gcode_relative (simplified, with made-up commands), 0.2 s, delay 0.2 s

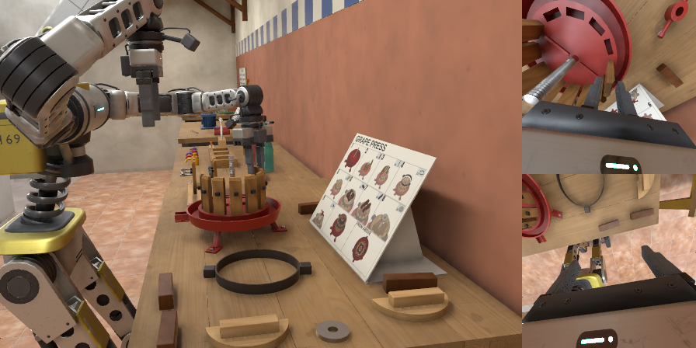R 260 -270 372, 0 0 -100, 0 -100 0, 110. L 502 120 178, 4 -7 -100, 86 50 1, 26. Base. Camera 349 -1135 445, 13 97 -22, 99 -14 -3

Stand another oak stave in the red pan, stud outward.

T2 G91 G1 X-6.5 Y26.9 Z17.4 A0.2 B0.0 C-1.9 S26.1
